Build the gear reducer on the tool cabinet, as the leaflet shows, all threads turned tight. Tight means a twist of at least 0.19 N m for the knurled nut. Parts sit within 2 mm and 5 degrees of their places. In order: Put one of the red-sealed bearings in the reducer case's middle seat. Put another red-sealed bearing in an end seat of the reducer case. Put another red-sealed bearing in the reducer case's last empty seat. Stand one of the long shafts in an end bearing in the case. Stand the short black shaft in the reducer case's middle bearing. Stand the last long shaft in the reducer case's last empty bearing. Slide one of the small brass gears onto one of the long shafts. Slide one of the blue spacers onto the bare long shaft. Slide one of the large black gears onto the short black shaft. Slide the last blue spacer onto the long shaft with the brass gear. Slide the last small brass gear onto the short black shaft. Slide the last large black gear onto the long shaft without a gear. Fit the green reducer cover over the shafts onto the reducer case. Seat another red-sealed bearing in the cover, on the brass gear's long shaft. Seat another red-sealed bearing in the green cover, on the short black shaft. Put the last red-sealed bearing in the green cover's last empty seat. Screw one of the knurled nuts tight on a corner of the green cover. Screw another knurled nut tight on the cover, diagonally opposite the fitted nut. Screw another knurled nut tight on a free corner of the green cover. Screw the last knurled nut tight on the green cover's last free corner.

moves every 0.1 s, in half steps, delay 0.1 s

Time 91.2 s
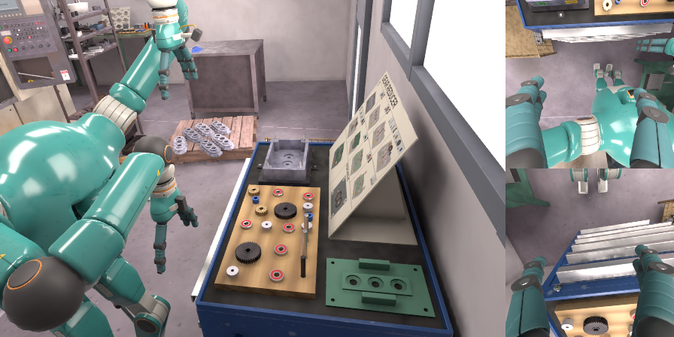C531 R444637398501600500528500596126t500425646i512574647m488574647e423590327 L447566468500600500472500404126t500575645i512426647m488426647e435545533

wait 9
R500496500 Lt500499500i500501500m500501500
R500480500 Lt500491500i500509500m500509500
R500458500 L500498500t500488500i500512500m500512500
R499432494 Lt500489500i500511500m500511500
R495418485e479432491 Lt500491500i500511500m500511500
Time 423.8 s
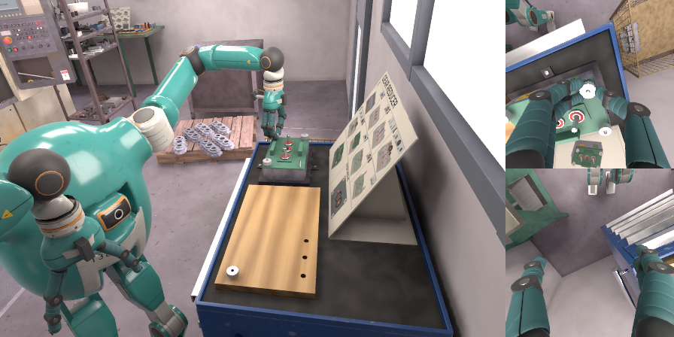C531 R423616349500600500559500581126t500425646i512574647m488574647e369577300 L509625505500600500565500576014t500516645i512483646m488485647e445572543

L501500498500610500500e504512500
L501498498500610500500
L498498499501610498500
L498500499501610498500e502510504
L498500499500610500500
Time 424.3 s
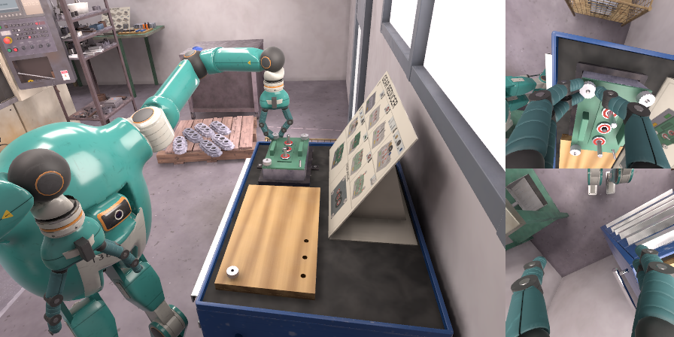C531 R423616349500600500559500581126t500425646i512574647m488574647e370577300 L509625504500600500599500484014t500516645i512484646m488484647e445575544

L498500499500610500500
L498500499500610500500e501512503
L499498502500610500500
L499498502500610500500
L499500502501610498500e501510503
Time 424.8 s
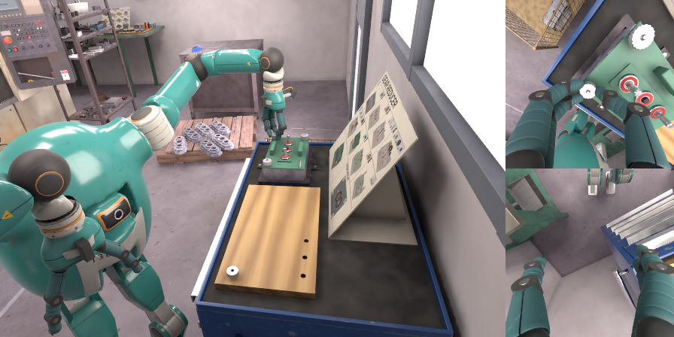C531 R423616349500600500559500581126t500425646i512574647m488574647e370577300 L509625504500600500537500407014t500516645i512484646m488485647e446577544

L499500502501610498500
L499498502500610500500e501512503
L499500502500610500500
L501500503500610500500
L501498503500612500500e502510501
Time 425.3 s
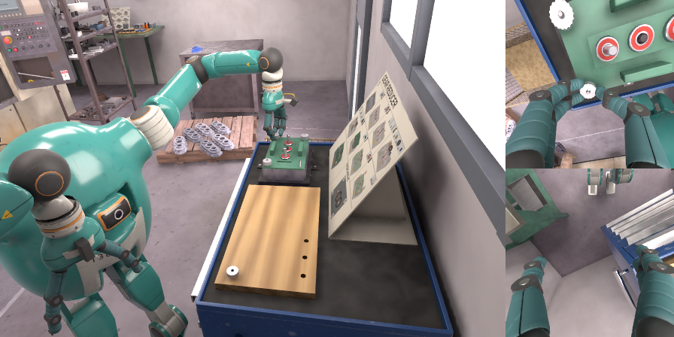C531 R423616349500600500559500581126t500425646i512574647m488574647e370577300 L508625504500600500440500420014t500516645i512484646m488485647e446580545

L501500503500612500500
L501500503500610500500
L501498503500606500500t500487494i500510496m500510496e502508501
L501500503500590500500t500495499i500504499m500504499
L502500501500564500500t500501500i500499500m500499500
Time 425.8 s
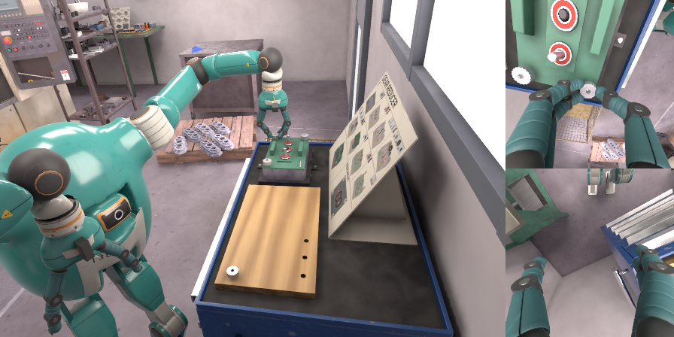C531 R423616349501600500559500581126t500425646i512574647m488574647e370577300 L508625505500600500400500509015t500516645i512484646m488485647e447582545

L500498500500512500500t500502500i500498500m500498500
L500500500500462500500t500503500i500497500m500496500e503500499
L501500498500424500500t500504500i500496500m500496500
L499500497500402500500i500496500m500496500e500494500
L499500497500392500500i500498500
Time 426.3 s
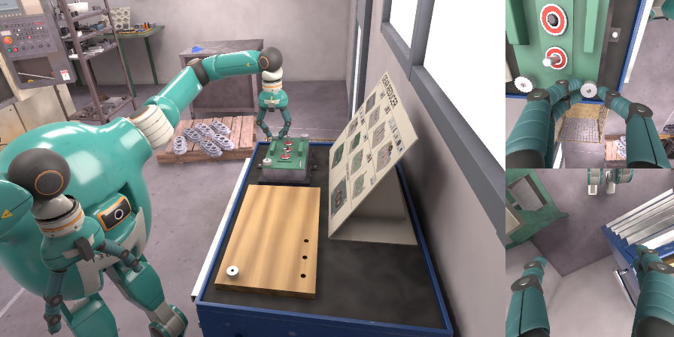C531 R423616349501600500559500581126t500425646i512574647m488574647e369577300 L508624505500600500400500506022t500520646i512480647m488481647e447582545

L501500498500390500500e498494499
L501500498500390500500
L501500498500390500500e498494499
L501500498498390499500
L503500499498390499500e501494498
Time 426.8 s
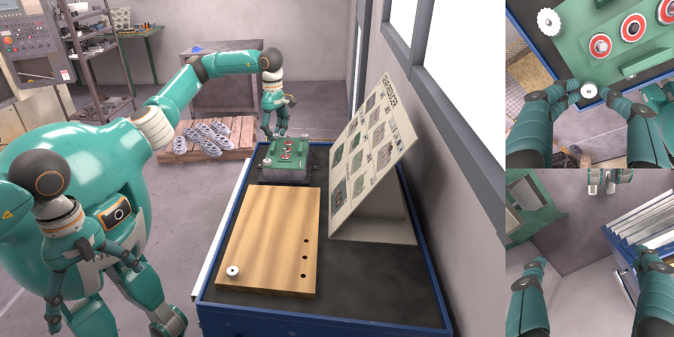C531 R423616349500600500559500581126t500425646i512574647m488574647e370577300 L508624504500600501442501418026t500522646i512478647m488479647e447580545

L502500501500390500500
L502500501500392500500
L502500501500392500500e501494498
L502498501500390500500
L502500501500390500500
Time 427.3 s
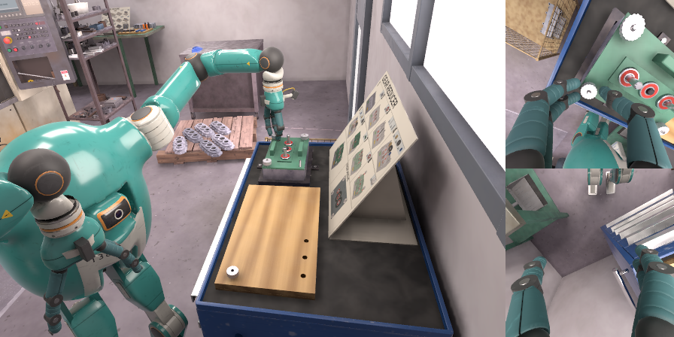C531 R423616349500600500559500581126t500425646i512574647m488574647e369577300 L509624504500600501539500408027t500522646i512478647m488479647e446577544

L502500501500390500500e498494499
L500500500500390500500
L500500500500390500500
L501500503500390500500e496494500
L501500503498390499500
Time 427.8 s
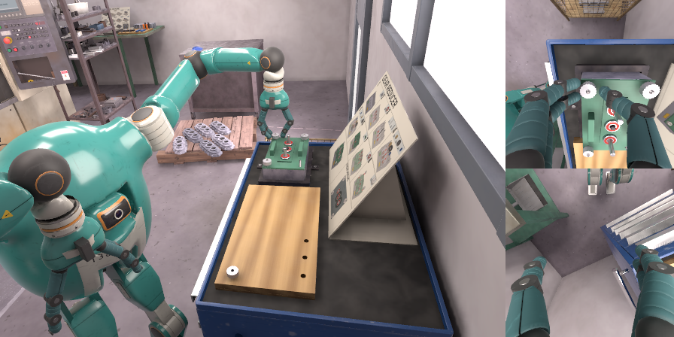C531 R423616349500600500559500581126t500425646i512574647m488574647e369577300 L509625504500600501599500486027t500522646i512478647m488479647e446574544

L499500502498392499500
L499500502500392500500e497492498
L499500502500390500500
L499500502499390502500e498492499
L497500501499390502500
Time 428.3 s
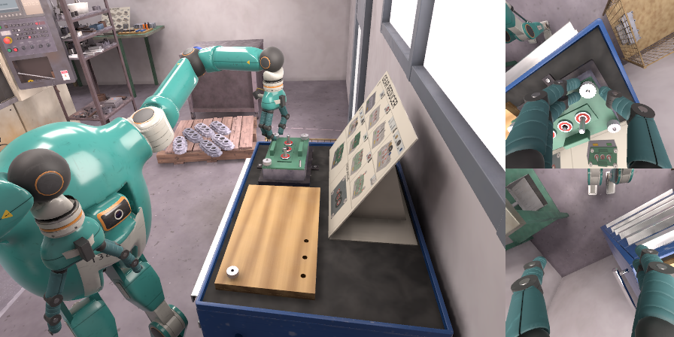C531 R423616349500600500559500581126t500425646i512574647m488574647e370577300 L509625505500600500564499577027t500522646i512478647m488479647e444572543

L498500499500394500500t500494500i500505500m500505500e497492498
L498500499500412500500m500506500
L498498499500434500500t500494500i500505500m500506500
L499498502500462500500t500499500i500505500m500506500
Lt500497499i500502499m500502499
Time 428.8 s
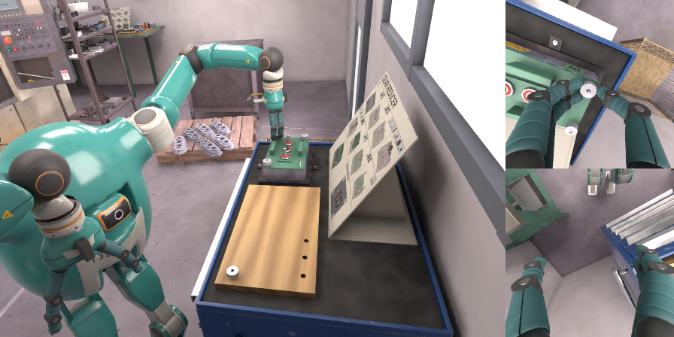C531 R423616349500600500559500581126t500425646i512574647m488574647e370577300 L509624505500600500483500599018t500518646i512482647m488483647e444570543

Lt500491496i500506498m500507497
Lt500484493i500510496m500511495
L500500500500504500500t500481491i500513495m500514494
L500500500500524500500
L500500500500548500500t500483493i500513495e503510502
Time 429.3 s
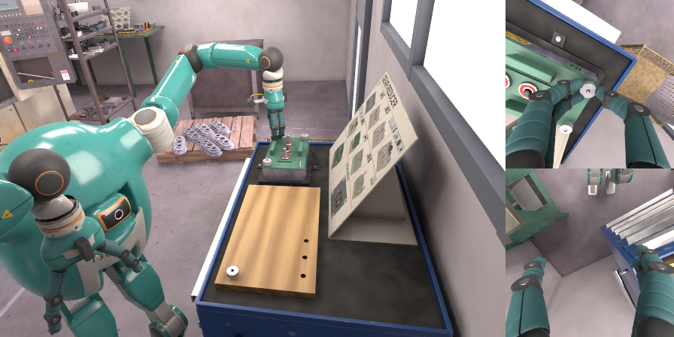C531 R423616349500600500559500581126t500425646i512574647m488574647e370577300 L509625505500600500478500598015t500516645i512483647m488484647e443570543

L503498499500576500500
L503498499500594500500
L501500498500602500500e505512503
L501500498500604500500
L501498498500606500500
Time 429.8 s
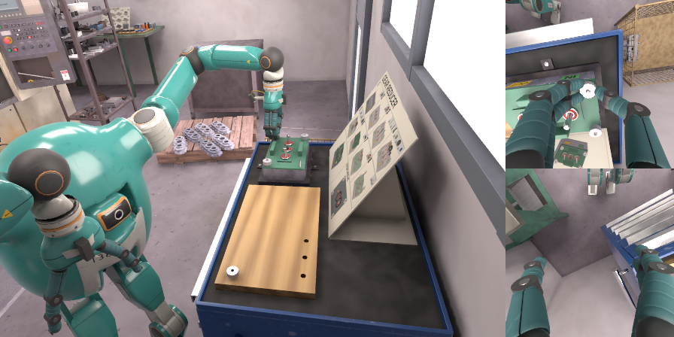C531 R423616349501600500559500581126t500425646i512574647m488574647e370577300 L509625505500600500547500588014t500516645i512484646m488484646e444572543

L501498498501606498500e505510503
L501500498501604498500
L501500498500604500500
L501498498500606500500e504512500
L500498500500606500500
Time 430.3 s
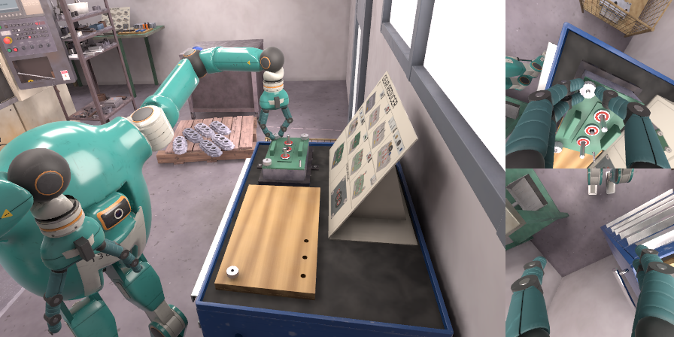C531 R423616349500600500559500581126t500425646i512574647m488574647e369577300 L509625504500600500599500510014t500516645i512484646m488484646e446574544

L498498499500604500500
L498498499500604500500e502510504
L498500499500606500500
L498500499500606500500
L497500501500604500500e502510501
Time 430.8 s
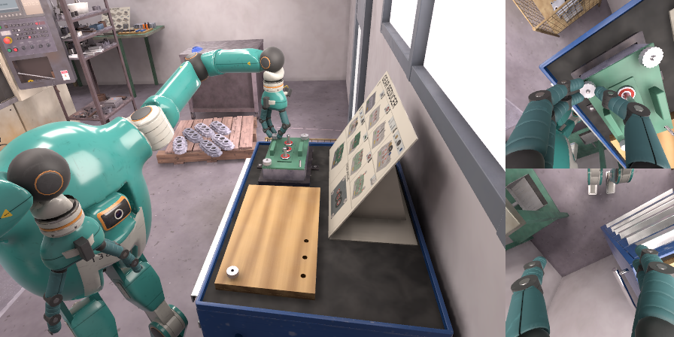C531 R423616349501600500559500581126t500425646i512574647m488574647e369577300 L509625504500600500564500423014t500516645i512484646m488484646e446577544

L499498502500600500500
L499498502500586500500
L499498502500564500500
L499500502498536499500
hold
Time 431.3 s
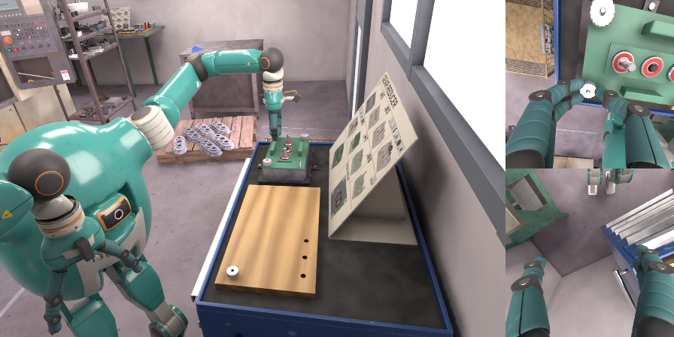C531 R423616349500600500559500581126t500425646i512574647m488574647e370577300 L508625504499600500487500401015t500516645i512484646m488484646e447578544

L502498501
hold
L500498500501502498500t500479490i500516493m500517493
L500498500501520498500t500467480i500526487m500526487e502508501
L500498500500544500500t500461473i500532483m500532483
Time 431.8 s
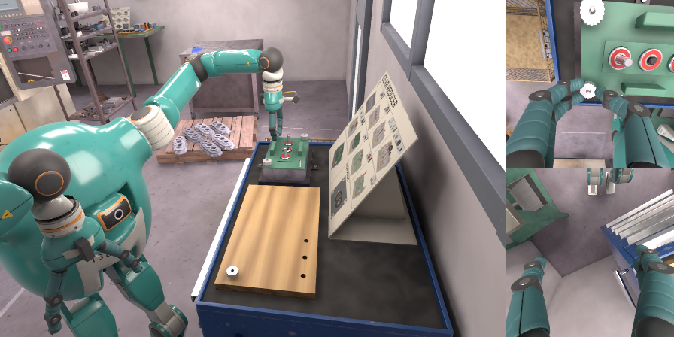C531 R423616349500600500559500581126t500425646i512574647m488574647e370577300 L508625504500600500478500402014t500516645i512484646m488485646e446578545

L499498502500568500500t500460472m500532482
L499498502500586500500t500461473i500531483m500533482e502506501
L499498502500594500500
L501498503500592500500
L501498503500576500500e502508501
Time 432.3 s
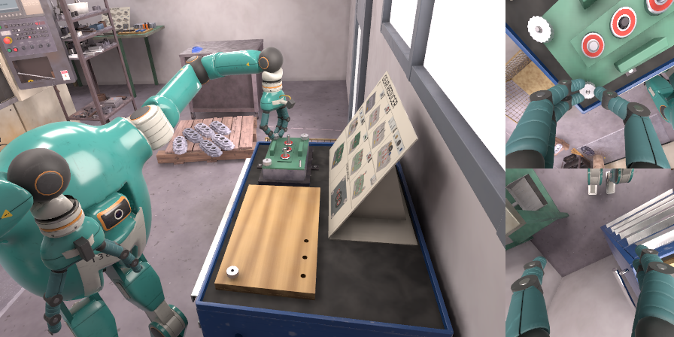C531 R423616349500600500559500581126t500425646i512574647m488574647e369577300 L508625504500600500420500440012t500515645i512485646m488485646e447580545

L501498503500558500500
L501498503501534498500
hold
hold
L502498501500524500500
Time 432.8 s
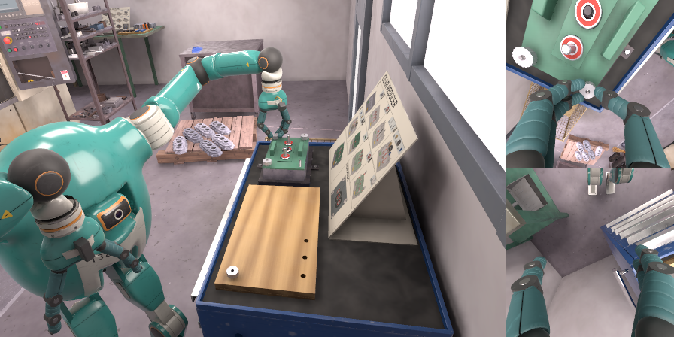C531 R423616349500600500559500581126t500425646i512574647m488574647e370577300 L508625504500600500404500472012t500515645i512485646m488485646e447581545

L502498501500544500500
L502498501500534500500
Lt500463475i500533482
hold
hold
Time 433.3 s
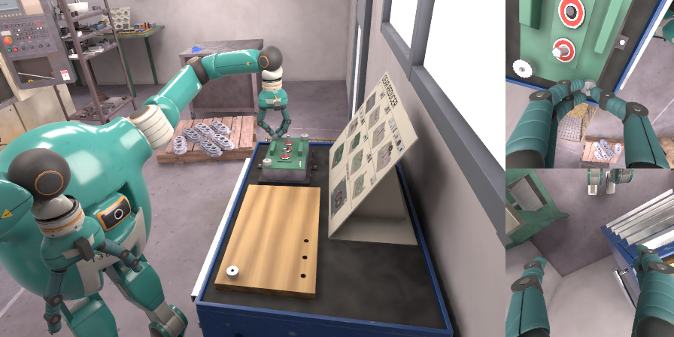C531 R423616349500600500559500581126t500425646i512574647m488574647e370577300 L508624505500600501400500492006t500509642i512485646m488488646e447581545

L501504498500524500500e502508501
L501504498500544500500
L501504498498534499500
hold
hold
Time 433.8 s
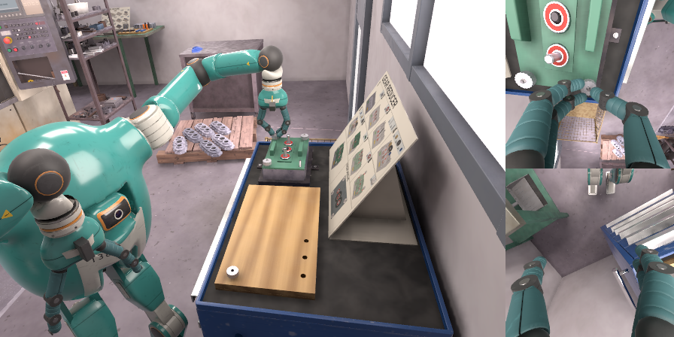C531 R423616349500600500559500581126t500425646i512574647m488574647e370577300 L508624505500600501401500512005t500509642i512485646m488489646e447582545

L500504496500526500500
L500504496500546500500
L500506496500536500500
L499506494498516499500
hold
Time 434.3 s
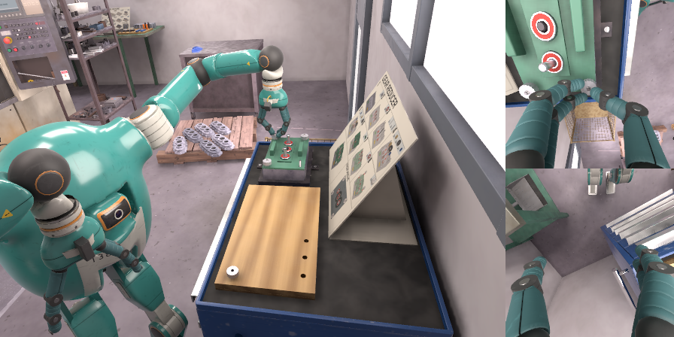C531 R423616349500600500559500581126t500425646i512574647m488574647e370577300 L508624505500600501405499532005t500509642i512485646m488489646e447582545

hold
L499506494500500500500t500471481i500528485m500525485
L499506494500498500500t500486493i500515493m500511493
L499506494500498500500t500506501i500500499m500495499
Lt500514504i500494501m500489501
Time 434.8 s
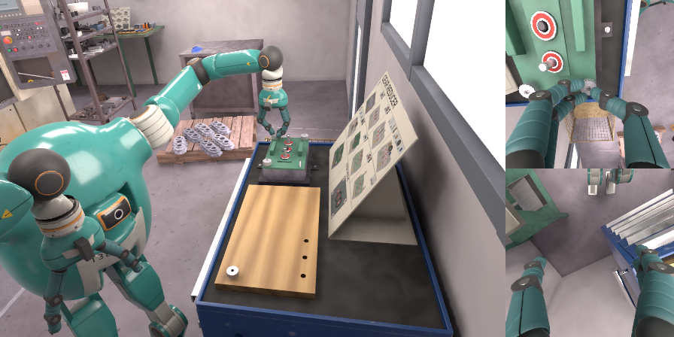C531 R423616349500600500559500581126t500425646i512574647m488574647e370577300 L508624505500600501405499530005t500509642i512485646m488489646e447581545

Lt500516504i500492501m500487501
Lt500518505i500492502m500487502
Lt500518505i500497501m500495501
Lt500508502m500499500
L500496500t500498500m500502500
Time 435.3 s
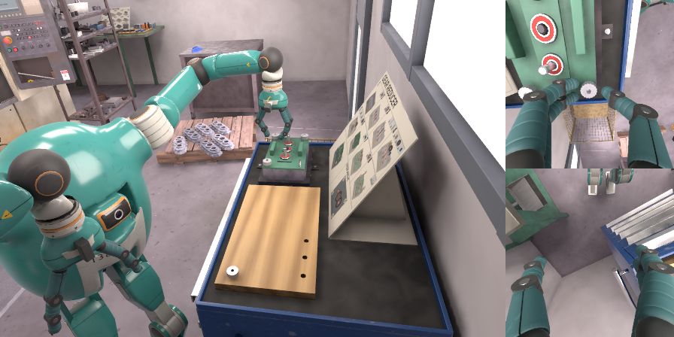C531 R423616349500600500559500581126t500425646i512574647m488574647e370577300 L508624504500600501405500531034t500528646i512477647m488476647e447582545

L497480493500498500500t500495499e508506498
L496462481500494500500t500495499
L489462450500484500500
L481472419500474500500
L477486399500468500500
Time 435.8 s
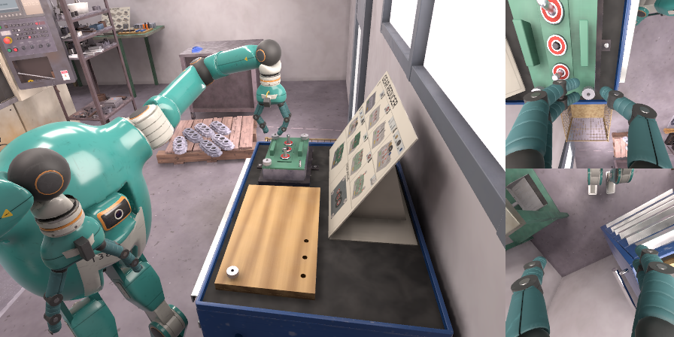C531 R423616349500600500559500581126t500425646i512574647m488574647e370577300 L506617497500600501403500522029t500524646i512477647m488478647e450581544

L477498395500466500500
L477508395499466502500
L477510395497466501500
L477510395498466499500
L477510395500466500500
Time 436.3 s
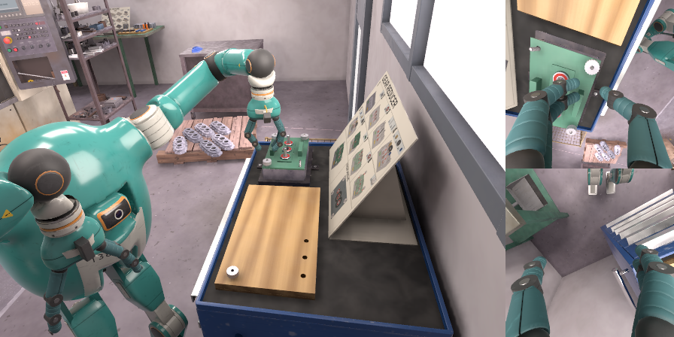C531 R423616349500600500559500581126t500425646i512574647m488574647e370577300 L500618468500600501400500492029t500524646i512477647m488478647e464575535

L476508394499466502500
L477508395497466501500
L477510395498466499500e558480421
L477510395500466500500e555476412
L477508395500466500500e549478406
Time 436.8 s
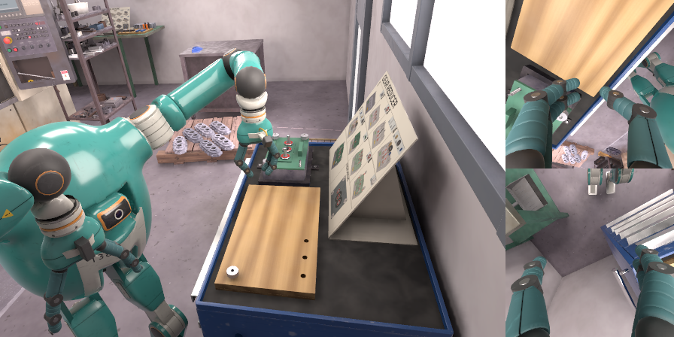C531 R423616349500600500559500581126t500425646i512574647m488574647e370577300 L493620439500600501408500461029t500524646i512477647m488478647e482570515

L477510395498464499500e541482403
L479510393498464499500e535484399
L477508395497466501500
L477508395499466502500
L477508395500466500500
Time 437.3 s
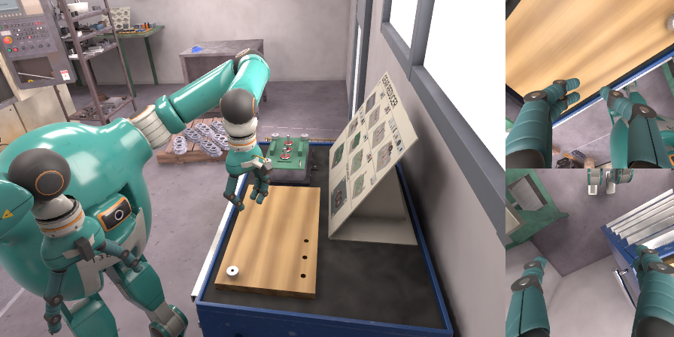C531 R423616349500600500559500581126t500425646i512574647m488574647e370577300 L487623410500600501425500434029t500524646i512477647m488478647e493565488

L477510395498466499500
L477510395498468499500e495490397
L476508397500468500500
L478506402500470500500
L484508425498476499500
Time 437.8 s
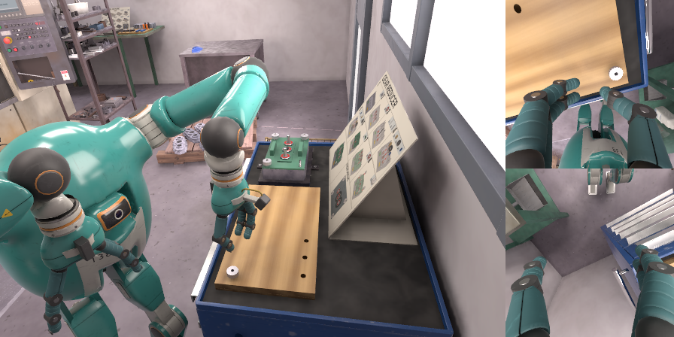C531 R423616349500600500559500581126t500425646i512574647m488574647e370577300 L480625382500600501449501414029t500524646i512477647m488478647e493563458

L489504450498484499500
L495502475497492501500
hold
hold
hold
